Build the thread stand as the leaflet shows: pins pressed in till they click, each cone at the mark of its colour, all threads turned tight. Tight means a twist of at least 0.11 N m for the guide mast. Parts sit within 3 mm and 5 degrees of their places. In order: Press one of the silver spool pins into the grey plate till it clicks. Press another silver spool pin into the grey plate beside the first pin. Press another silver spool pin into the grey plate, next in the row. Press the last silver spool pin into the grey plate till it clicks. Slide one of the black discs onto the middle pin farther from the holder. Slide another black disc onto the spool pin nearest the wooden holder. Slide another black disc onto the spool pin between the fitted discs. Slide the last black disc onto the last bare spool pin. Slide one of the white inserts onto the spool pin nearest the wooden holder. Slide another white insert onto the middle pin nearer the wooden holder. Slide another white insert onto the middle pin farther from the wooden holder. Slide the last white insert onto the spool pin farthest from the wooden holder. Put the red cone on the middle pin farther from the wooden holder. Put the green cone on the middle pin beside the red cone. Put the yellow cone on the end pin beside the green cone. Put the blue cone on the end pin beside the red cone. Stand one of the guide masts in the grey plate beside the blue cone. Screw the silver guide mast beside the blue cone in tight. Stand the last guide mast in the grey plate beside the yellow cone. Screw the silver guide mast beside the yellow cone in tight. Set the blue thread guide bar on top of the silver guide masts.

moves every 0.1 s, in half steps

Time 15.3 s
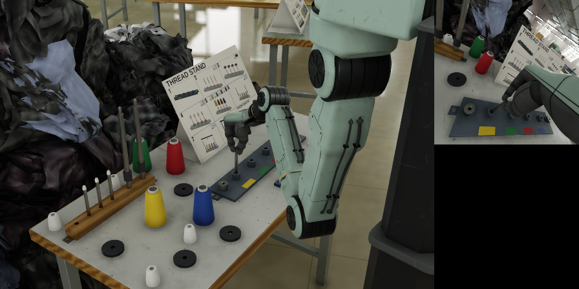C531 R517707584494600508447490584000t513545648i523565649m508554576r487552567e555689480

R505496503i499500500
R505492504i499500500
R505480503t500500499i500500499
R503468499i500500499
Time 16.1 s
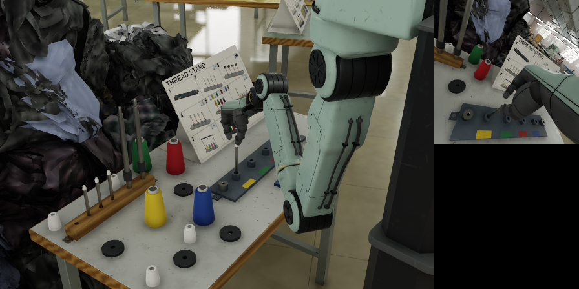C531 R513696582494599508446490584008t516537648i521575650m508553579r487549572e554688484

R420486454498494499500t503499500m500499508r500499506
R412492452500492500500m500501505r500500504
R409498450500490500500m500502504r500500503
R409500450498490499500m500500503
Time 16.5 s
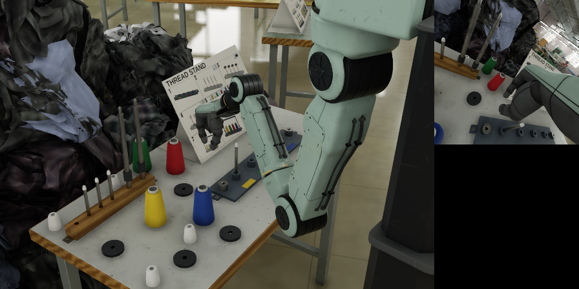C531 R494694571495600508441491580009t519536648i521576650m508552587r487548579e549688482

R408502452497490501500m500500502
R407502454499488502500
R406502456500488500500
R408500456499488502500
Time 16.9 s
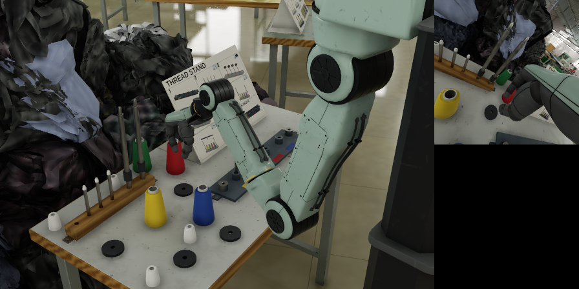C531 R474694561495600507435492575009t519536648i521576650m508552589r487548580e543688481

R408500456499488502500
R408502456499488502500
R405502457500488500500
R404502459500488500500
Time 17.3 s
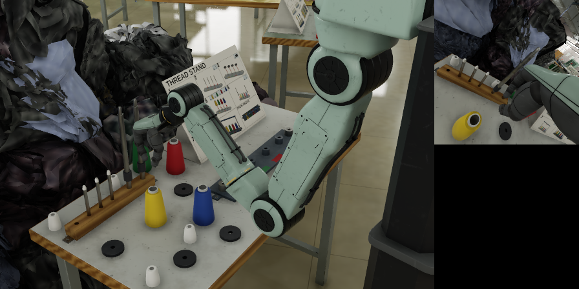C531 R453694551495600506428492569009t519536648i521576650m508552589r487548580e534686482

R404500459499488502500
R406500460499490502500
R405500462499490502500
R404500464499490502500
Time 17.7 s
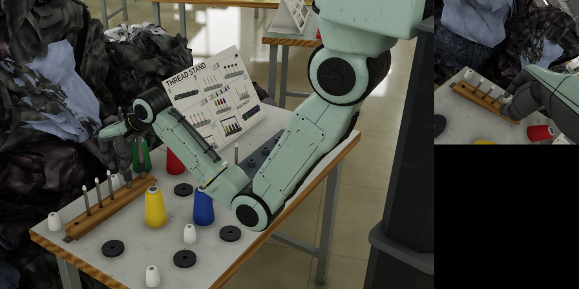C531 R434695543495600505424493564009t519536648i521576650m508552589r487548580e523682483

R410502466499492502500
R419504471499494502500
R443508480
R465508490
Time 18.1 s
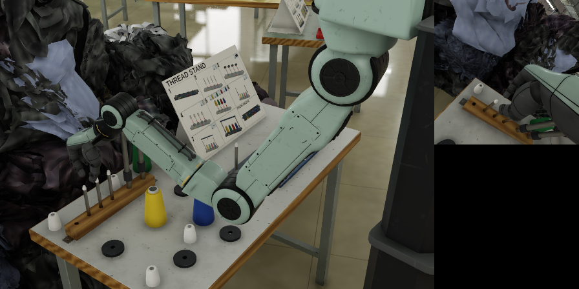C531 R414696536495600504420493560009t519536648i521576650m508552589r487548580e513677483

R484506497
hold
hold
hold
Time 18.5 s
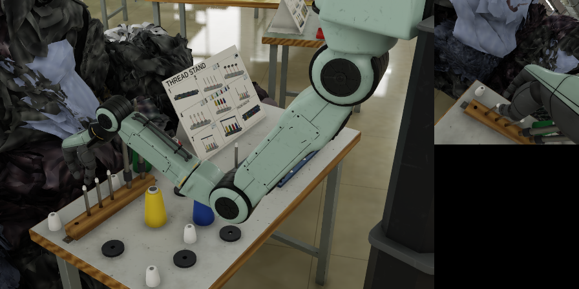C531 R412696535494600504420493560009t519536648i521576650m508552589r487548580e512677483

R502516501
R504532502
R504544502
R502546501
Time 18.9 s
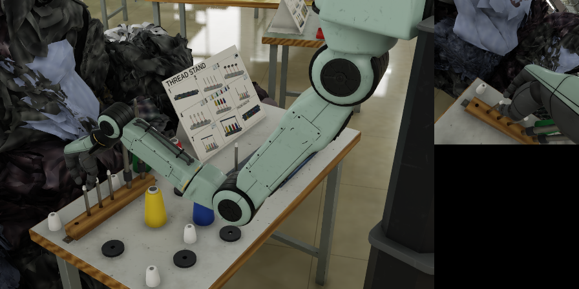C531 R412701536494600504420493560009t519536648i521576650m508552589r487548580e514678482

R502536501
R500522500502498501500
hold
R501504498500500500500
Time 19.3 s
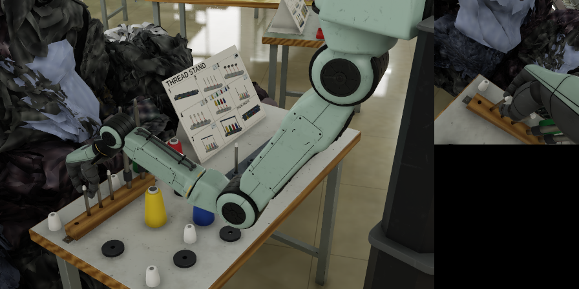C531 R413708536494600505420492559009t519536648i521576650m508552589r487548580e516679481

hold
hold
Rt501501501i501497500
Rt501504501i501494500
Rt501505500
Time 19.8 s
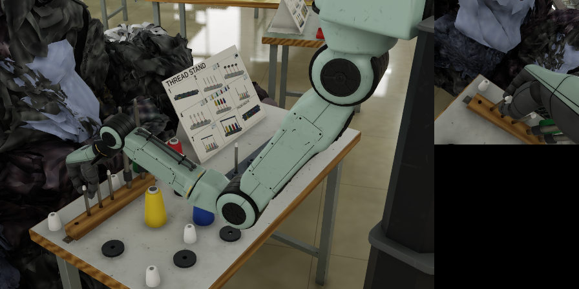C531 R413708535494600504420492559005t519539649i522572651m508552589r487548580e516679481

Rt500506500i500494500
Rt500506500i500494500
Rt500505500i501494500
Rt500503499i501496499
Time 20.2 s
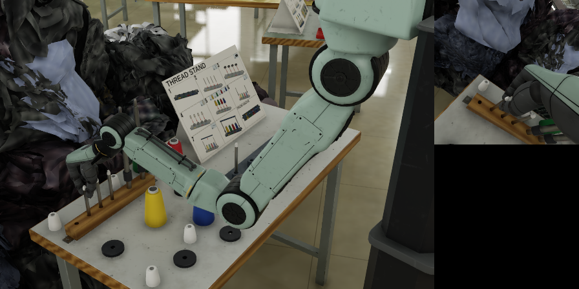C531 R413708535494600505420492559000t519542650i522568651m508552589r487548580e516679481

Rt501507497i502492497m500500498r500501498
Rt501512496i502488495m500499496r500500496
Rt502513495i502487495
R500496500t502514495i502487495m500500496r500500496
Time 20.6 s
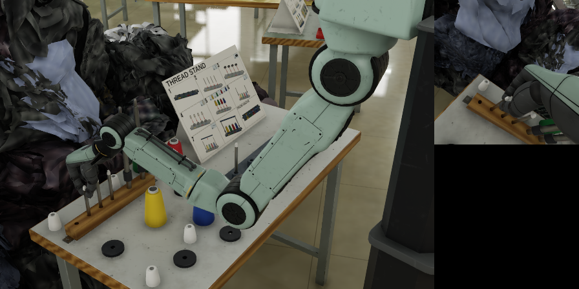C531 R413708535494600504420492559000t520543648i522566650m508552586r487548576e516679481

R500482500m500500496r500500497
R500468500m500500496r500500497
R502456501t502513496m500500496r500501497
R505448503
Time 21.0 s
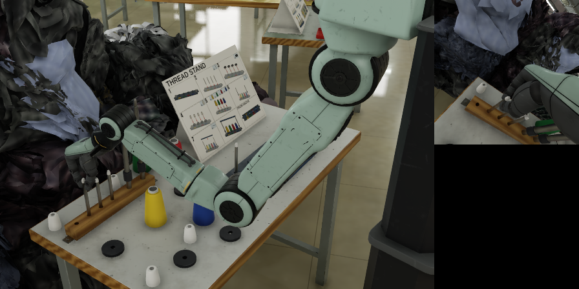C531 R413701536494600505420492559000t520543648i523566650m508552580r487549572e515678482

R527452508500502500500m500500496r500501497
R554462517500504500500
R580476527500506500500m500501497r500501497
R595484534498506499500
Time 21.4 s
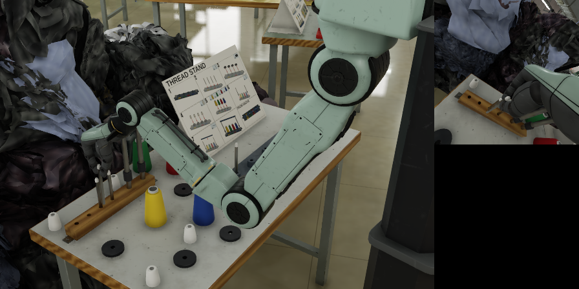C531 R424694539493600505422491562000t520543648i523566650m508552577r487550569e519680483

R603490540498506499500
R601494543499508497500m500501499r500501499
R602498546499510497500
R600498550501510498500
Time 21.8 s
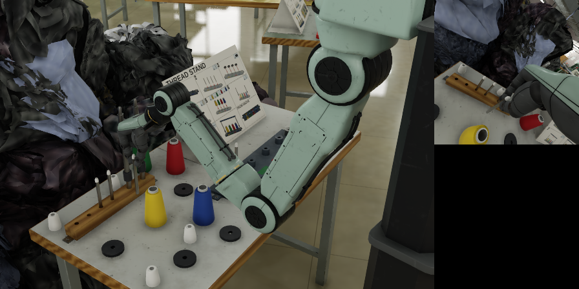C531 R449692550494600505426492567000t520543648i523566650m508554576r487551567e531684483

R599498553501510498500
R595498556498512499500
R594498558499512497500
R593496560501510498500
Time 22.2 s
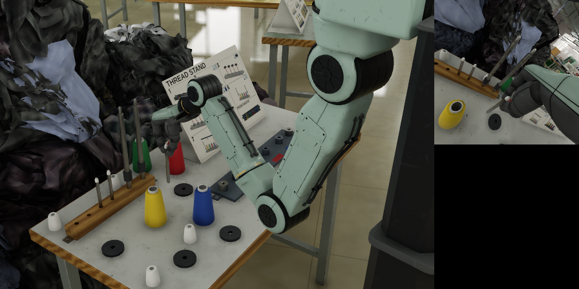C531 R470691562494600505432492573000t520543648i523566650m508554575r487551567e539686484

R592496563501510498500
R591496565501512498500
R588496566500512500500
R586496567500510500500
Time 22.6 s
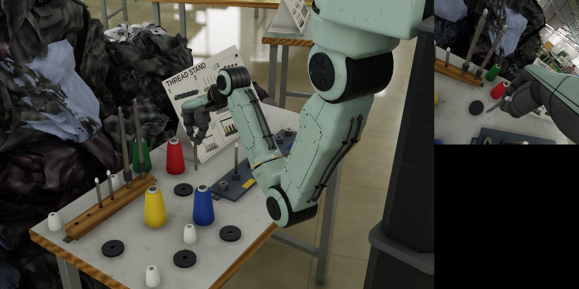C531 R490691576494600506438492578000t520543648i523566650m508554575r487551567e545686488

R584496571501510498500
R583496572499510497500
R580494575501510498500
R577494576501510498500
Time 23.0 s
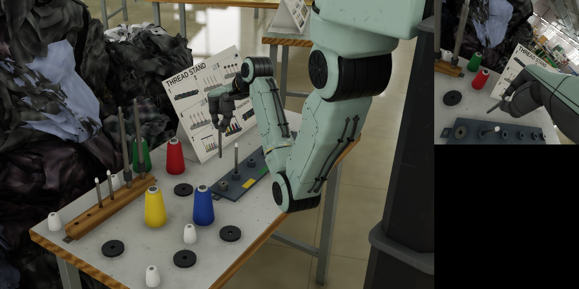C531 R508690593495600506444493582000t520543648i523566650m508554575r487551567e549683497

R571496575501508498500
R562498571501506498500
R545504554
R528506535502502501500
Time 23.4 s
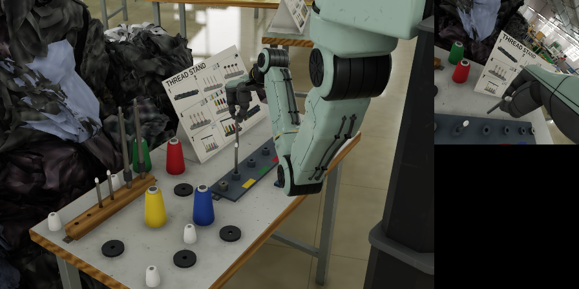C531 R520690607496600505446493584000t520543648i523566650m508554575r487551567e553679507

R511504514502502501500t503513496
hold
hold
hold
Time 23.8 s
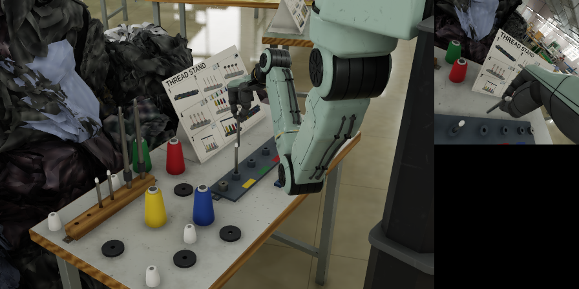C531 R521691608496600506447493585000t520543648i523566650m508554575r487551567e553679508

R512508494
R527516489503500499500
R543522480
R550522477503500499500
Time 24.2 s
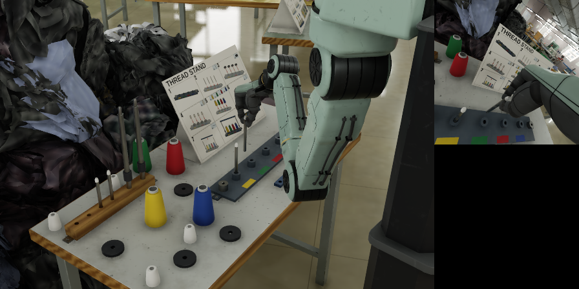C531 R528694605496600507447492584000t520543648i523566650m508554575r487551567e556681504

R537524482
R517526492
R505524498
R501524498
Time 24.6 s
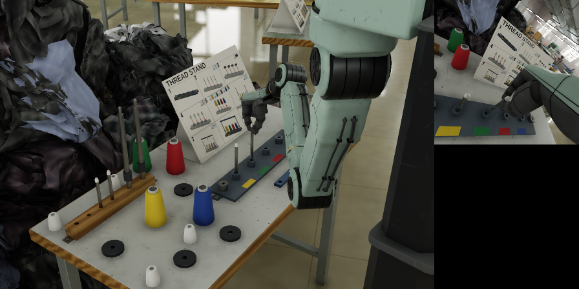C531 R531700603496600508447491584000t520543648i523566650m508554575r487551567e558683499

R500522500
R500518500
R500510500
hold
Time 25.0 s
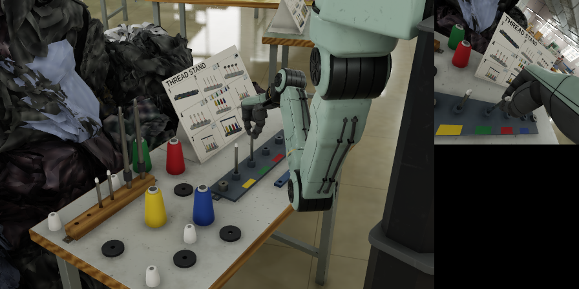C531 R531703603496600508447491584000t520543648i523566650m508554575r487551567e558684497

hold
R500506500t503516495i502484494m500500501r500500501
R500514500t504525491i504475490
R501518498t505529489i505472487
